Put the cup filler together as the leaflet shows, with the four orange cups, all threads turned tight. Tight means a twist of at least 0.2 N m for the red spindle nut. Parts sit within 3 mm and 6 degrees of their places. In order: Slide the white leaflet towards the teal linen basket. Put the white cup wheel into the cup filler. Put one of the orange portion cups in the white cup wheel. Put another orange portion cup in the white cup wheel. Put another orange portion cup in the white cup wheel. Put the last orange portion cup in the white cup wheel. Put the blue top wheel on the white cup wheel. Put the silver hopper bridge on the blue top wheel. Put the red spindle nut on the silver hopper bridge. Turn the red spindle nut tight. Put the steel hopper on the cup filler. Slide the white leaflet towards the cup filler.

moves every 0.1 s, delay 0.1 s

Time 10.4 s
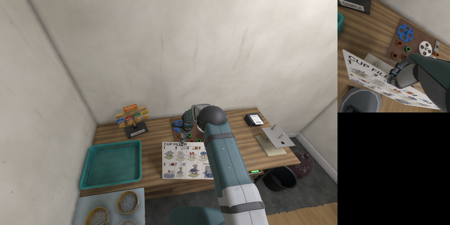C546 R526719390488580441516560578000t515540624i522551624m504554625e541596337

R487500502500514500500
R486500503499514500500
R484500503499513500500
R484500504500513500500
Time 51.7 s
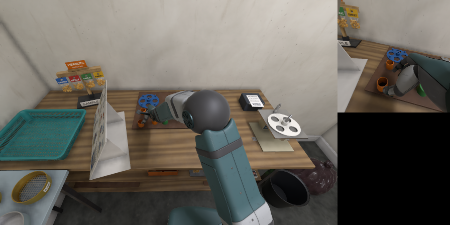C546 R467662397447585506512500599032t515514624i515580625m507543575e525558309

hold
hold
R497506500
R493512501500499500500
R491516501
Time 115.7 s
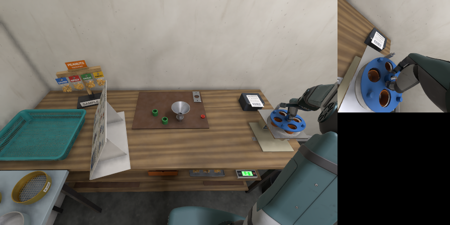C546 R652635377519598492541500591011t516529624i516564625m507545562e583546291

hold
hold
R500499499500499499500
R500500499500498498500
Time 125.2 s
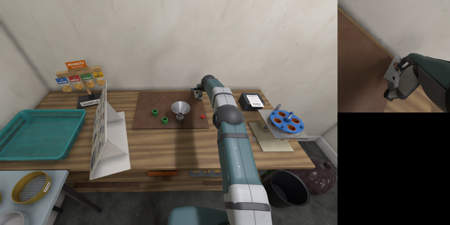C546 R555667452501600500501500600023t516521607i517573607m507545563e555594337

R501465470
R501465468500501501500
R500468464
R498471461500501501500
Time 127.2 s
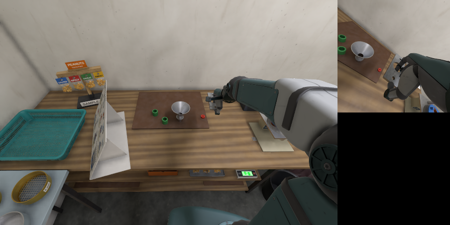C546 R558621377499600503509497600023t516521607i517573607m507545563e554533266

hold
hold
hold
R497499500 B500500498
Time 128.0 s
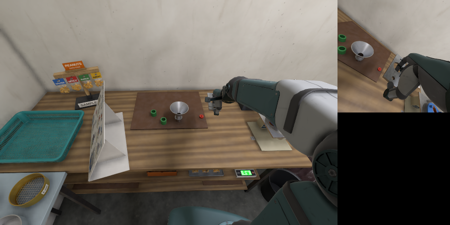C546 R556621377499600502508498600023t517521607i517573607m507545563e554533266

R490500500500498500500 B500500480
R486499501500497500500 B500500479
R483499500500497500500 B500500479
R482500500500496501500 B500500479
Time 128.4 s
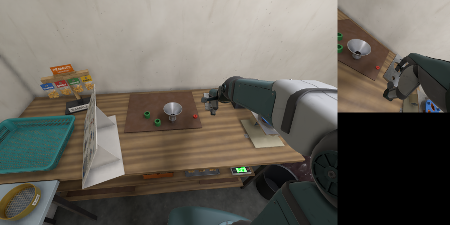C546 R551621377499600502503498600023t517521607i517573607m507545563e553533266

R482500500500496501500 B500500479
R482500500500496500500 B500500481
R482499499500496500500 B500500484
R483499499500496501500 B500500488
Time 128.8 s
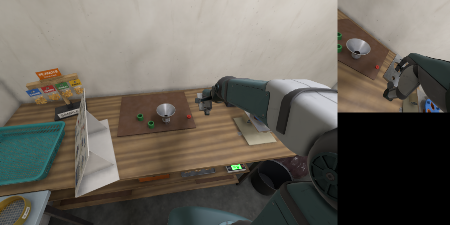C546 R544621376498600502498498600023t517521607i517573607m507545563e553533266

R485499499501497501500 B500500491
R488500499
R490500499500498500500
R491500500500498500500
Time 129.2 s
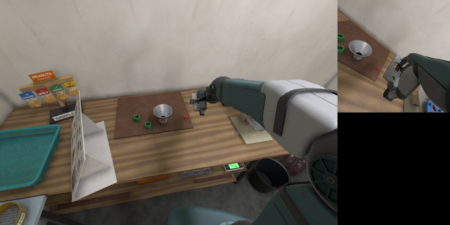C546 R539621376498600502494498600023t517521607i517573607m507545563e552533266

R494499500500498500500
R497499499
hold
hold
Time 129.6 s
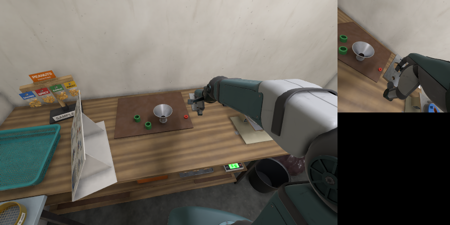C546 R537621376498600502492498600023t517521607i517573607m507545563e552533266

hold
R495495497500499500500
R489490495500497500500
R481486491500495500500
R474483488500494500500
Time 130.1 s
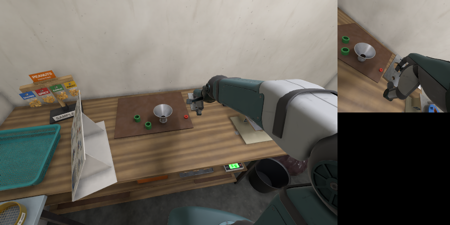C546 R534619375498600502490498600023t517521607i517573607m507545563e552533265

R467481484500492500500
R461479481500490500500
R456479478500488500500
R453480477500488501500
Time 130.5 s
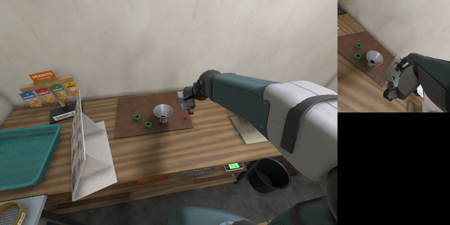C546 R522612368498600501479498598023t517521607i517573607m507545563e552533258

R452482475500488501500
R451485474500487501500
R451490473500486500500
R451495471500486500500
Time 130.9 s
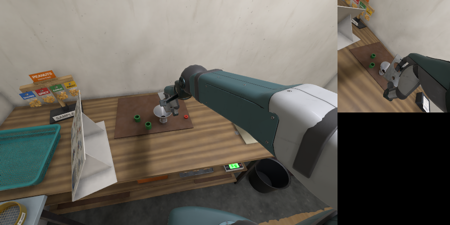C546 R503604358498600501461498592023t517521607i517573607m507545563e554533253

R450500470500486501500
R451505469500487501500t500511497
R451508470500487501500
R450508471500487501500
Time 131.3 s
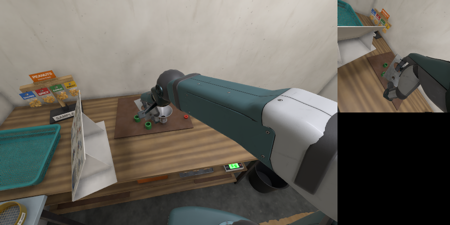C546 R484604346498600501444498583023t517521607i517573607m507545563e555533253

R450507471499487500500
R450505471499487500500
R449502471500487501500
R450501471500488501500
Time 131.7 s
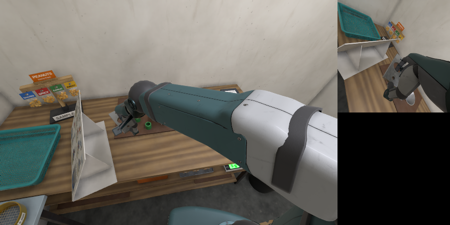C546 R462607333498600500427499569023t517521607i517573607m507545563e549533259

R454499473500490501500
R460498476500491501500
R467497480500493501500
R475497485500495501500
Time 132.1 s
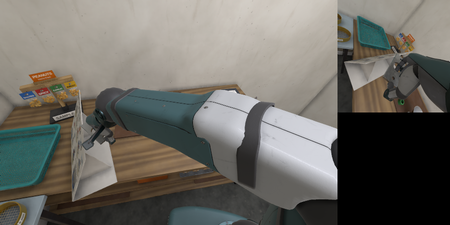C546 R447607324498600500419498558023t517521607i517573607m507545563e544533261

R485498491500497501500
hold
hold
hold
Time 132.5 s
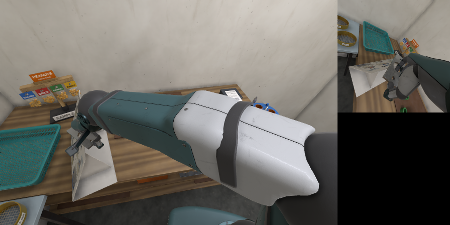C546 R440606320497600500416498554023t517521607i517573607m507545563e541534263

R500500499 B500500498
B500500493
B500500484
B500500475
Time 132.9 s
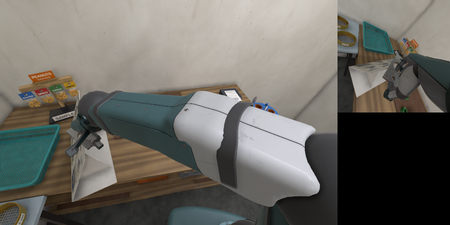C546 R440606320497600500416498554023t517521607i517573607m507545563e541534263

R501499501 B500500466
B500500459
B500500452
B500500445
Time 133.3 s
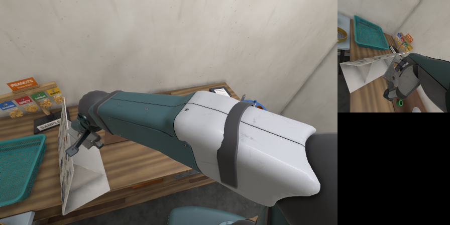C546 R440606320497600500416498554023t517521607i517573607m507545563e541534263

B500500439
R501500501 B500500433
B500500429
B500500424
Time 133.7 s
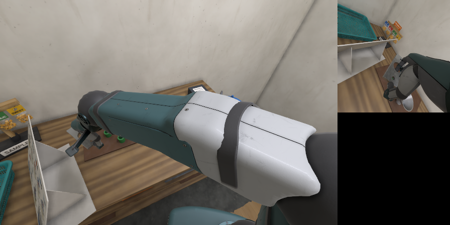C546 R440606320497600500416498554023t517521607i517573607m507545563e542534263

B500500420
B500500417
B500500416
B500500415
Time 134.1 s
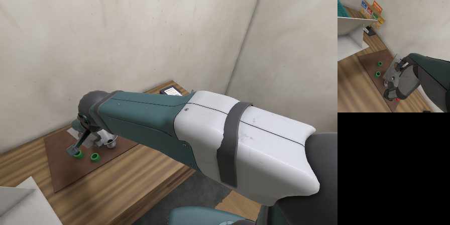C546 R440606320497600500416498554023t517521607i517573607m507545563e541534263

B500500415
B500500415
B500500417
B500500420
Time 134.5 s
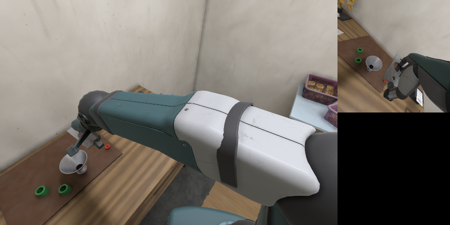C546 R440606320497600500416498554023t517521607i517573607m507545563e541534263

B500500424
B500500427
B500500432
B500500438
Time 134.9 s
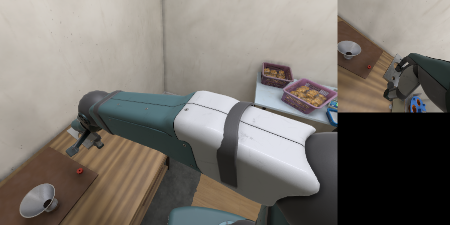C546 R440606320497600500416498554023t517521607i517573607m507545563e541534263

B500500445
B500500451
B500500458
R500499499500500500500 B500500466
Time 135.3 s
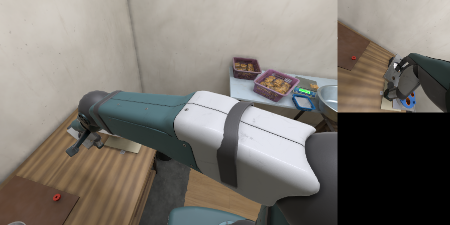C546 R440606320497600500416498554023t517521607i517573607m507545563e541534263

Rt499511497 B500500474
B500500483
B500500491
B503500498
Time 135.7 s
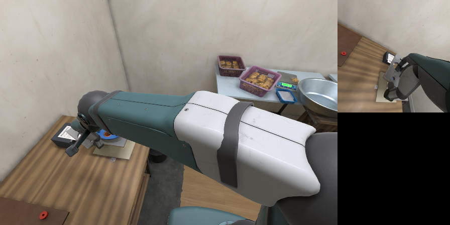C546 R440606320497600499416498554023t516521607i517573607m507545563e541534263

R500500499 B510500500
B521500501
R500500502 B532500501
B542500501
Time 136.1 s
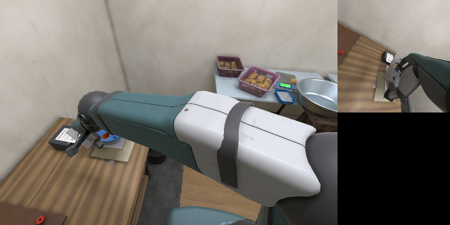C545 R440606320497600500416498554023t515521607i517573607m507545563e541534263

B550500501
B557500500
B562500500
B566500500
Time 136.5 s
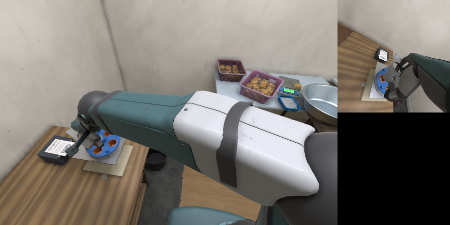C545 R440606320497600500416498554023t515521607i517573607m507545563e541534263

B569500501
B570500501
B569500501
B566500500
